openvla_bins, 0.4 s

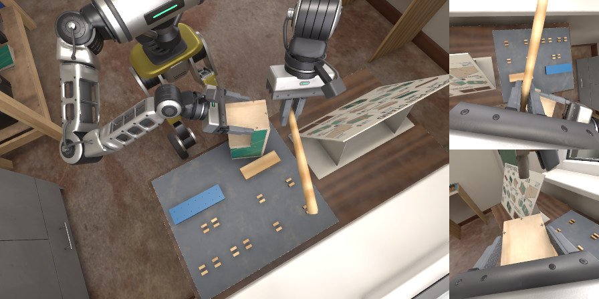R 58 -93 620, 90 9 43, 8 93 -35, 86. L 142 -68 513, 1 65 76, -99 11 -9, 12. Base. Camera 806, -6 -34 -94

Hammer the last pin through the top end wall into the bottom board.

128 129 131 127 128 128 250 128 128 128 128 128 128 0 128 128 128
